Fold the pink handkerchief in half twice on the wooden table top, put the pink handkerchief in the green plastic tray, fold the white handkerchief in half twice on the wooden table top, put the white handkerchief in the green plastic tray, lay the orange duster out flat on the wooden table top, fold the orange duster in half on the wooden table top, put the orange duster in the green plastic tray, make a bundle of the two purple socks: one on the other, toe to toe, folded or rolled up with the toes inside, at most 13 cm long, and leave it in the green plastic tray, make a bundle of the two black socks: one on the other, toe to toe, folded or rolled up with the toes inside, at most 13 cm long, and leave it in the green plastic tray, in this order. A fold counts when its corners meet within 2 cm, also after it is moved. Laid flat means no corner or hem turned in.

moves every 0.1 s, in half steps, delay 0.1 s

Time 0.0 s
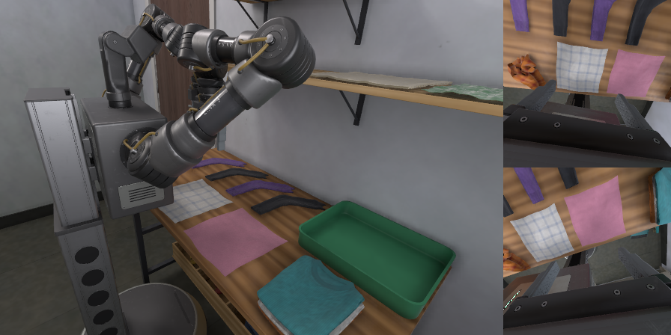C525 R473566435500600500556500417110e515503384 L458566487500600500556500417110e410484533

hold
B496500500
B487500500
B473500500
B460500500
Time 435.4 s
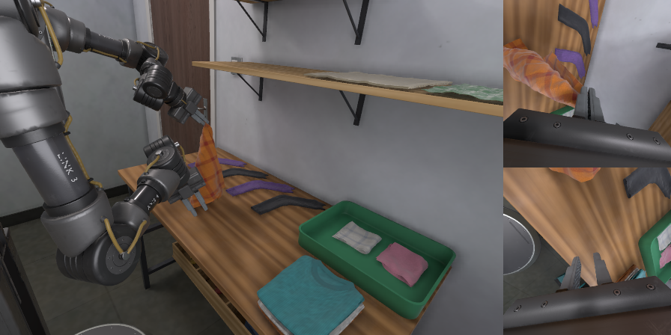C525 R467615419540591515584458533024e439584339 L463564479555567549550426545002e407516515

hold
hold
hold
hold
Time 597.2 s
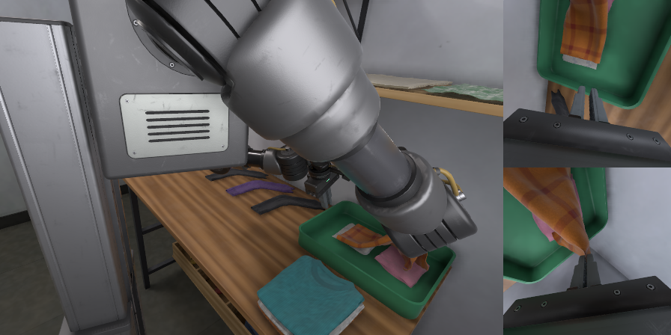C525 R619607394566574487568447550002e563552329 L568615435534592517430537439010e480579446

hold
L500500498
R500500500500498500500 L506504494
R498500500502498502500 L513512489498500502503
R498500498504496504500 L517518483496500506503
R498502498504496504500 L519522479496500506503
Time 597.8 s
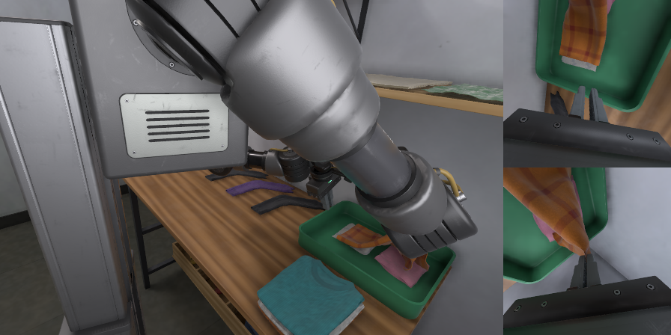C525 R619607394566574488568447550002e563552329 L569617434533593516430536438010e481579444

R498502498504496504500 L523526479496500506496
R498502500506496506500 L523532479495500508494
R496502498508494506500 L523538479494498508500e528492438
R496502498506494506500 L523538479494498508500e528490442
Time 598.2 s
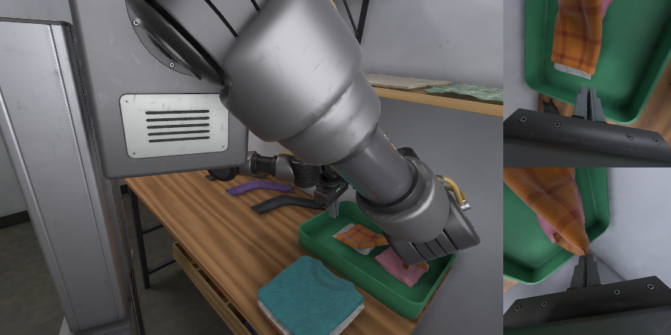C525 R618607393563577493569448551002e563553327 L574623430529595513428530437004e485579434

R496502498504496504500 L515526483496500506500e516494469
L506510494e500500504
Le491504517
L498500504500500500495
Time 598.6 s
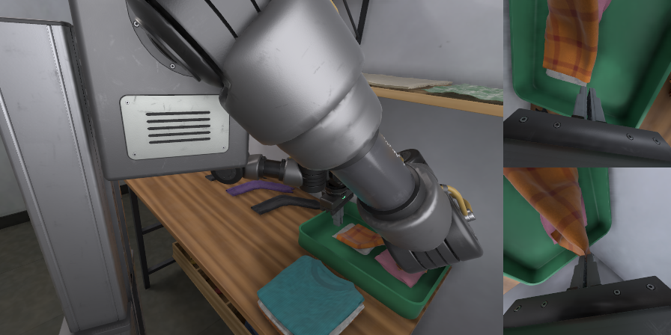C525 R618608393561579496569449551002e562554324 L577627427525596511428526436004e488578428

R498500500502498502500 L504514496498500502500e502498502
R496502496506496504500 L513530487496500506500e513494485
R498504494506496504500 L513530487496500506500e515494485
Le506498496
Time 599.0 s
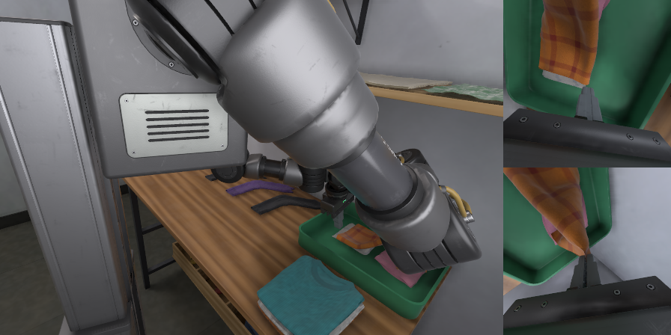C525 R617608393560580499569449551002e562555323 L578631426523597509427523436000e489578428

hold
R496500502500498504500 L502512500498500502500e504496502
R494502502504496506500 L506528494496500506500
R494504498505494508500 L509536491495498508500
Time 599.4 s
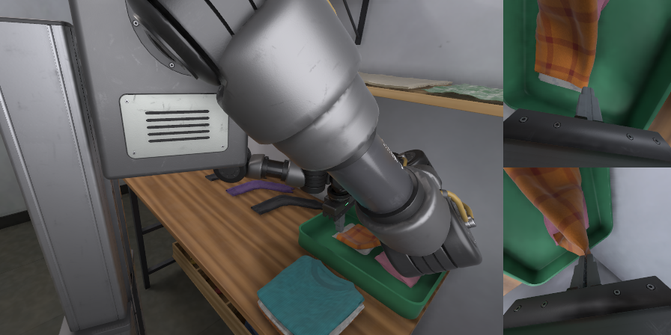C525 R617608393558581500570450551002e562555322 L579634426521597508427521435000e490577428

R496506494507494510500 L509534489495500508500e523488491
R498504494507494510500 L506530494495500508500e522490499
R496504498505494508500 L504524498496500506500e520490501
L502516500
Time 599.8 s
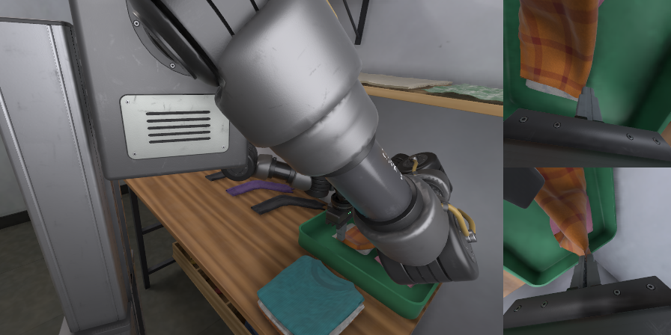C525 R616609392552585507571452552002e560557321 L581640424516599505426515435000e495574426

hold
hold
hold
hold
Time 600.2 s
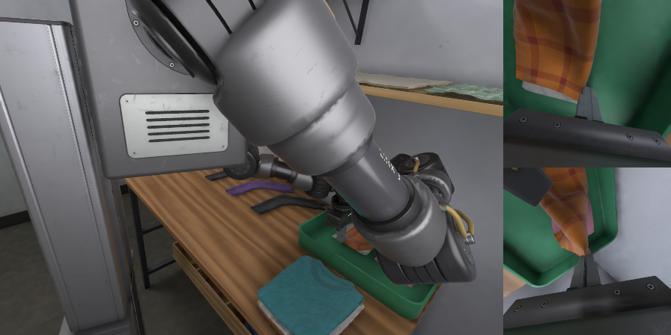C525 R616610392551586508571453552002e560558320 L581642424515599504426514434000e496574426

hold
hold
hold
L500500500
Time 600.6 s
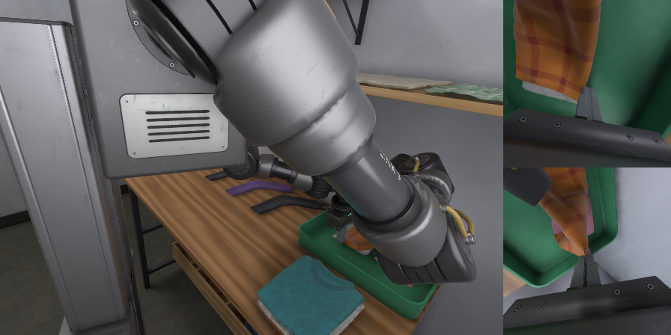C525 R616609392551586508571453552002e560558320 L581642424515599504426514435000e496574426

L500504500
L500506500
L500510500
L500512500
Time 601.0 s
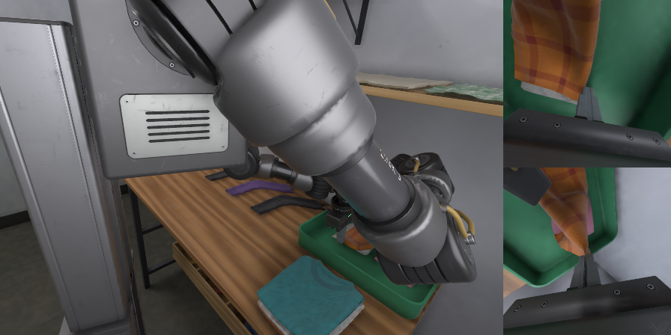C525 R616609392551586508571453552002e560558320 L581643424515599504426514434000e496573426

L500512500
L500510500
hold
hold
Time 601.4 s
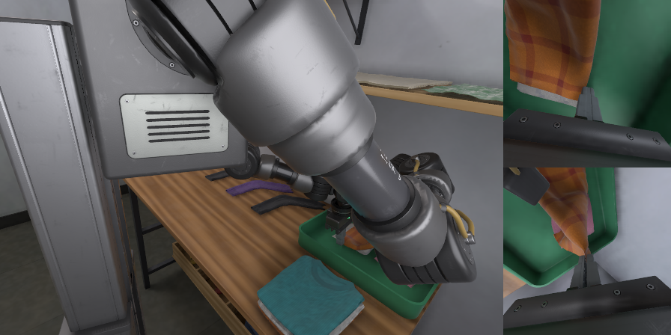C525 R616609392551586508571453552002e560558320 L581645424515599504426514434000e497573426

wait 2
R498500502 L496502500500500502500
R496500502502498502500 L494502500
R494500502 L490502499
R496500500502498502500 L488502499498500502500
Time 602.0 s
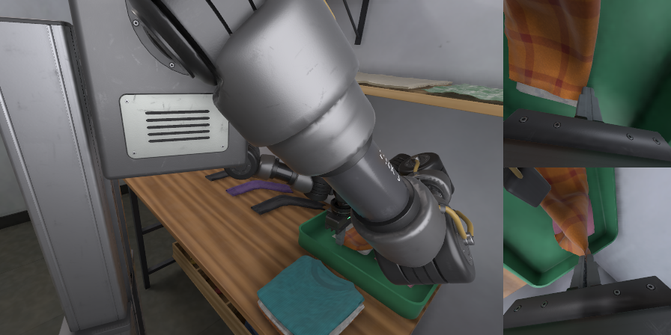C525 R615610392551586508571453553002e560558320 L580645424515599504426514434000e497573426

R494500502502498502500 L486502501498500504500
R492502501502496502500 L486502501
R492502503502496502500 L484502501500500502500
R492502501502496502500 L484502499500500504500
